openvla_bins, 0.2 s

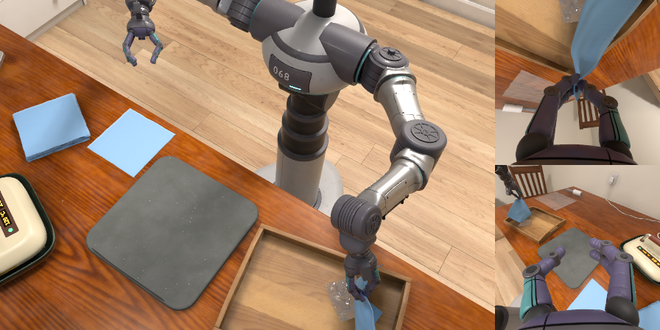R -212 -215 997, 12 96 -25, -98 7 -20, 26, tips 0 -19 96, 8 18 97, -8 18 97. L 205 227 868, 19 84 52, 98 -22 0, 0, tips 0 6 97, 8 -2 99, -8 -3 98. Camera 1011, -1 -57 -82

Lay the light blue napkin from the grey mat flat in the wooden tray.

128 128 128 128 128 128 80 128 128 128 128 128 128 128 128 128 110 136 144 129 141 124 1 128 128 128 128 128 128 128 128 128
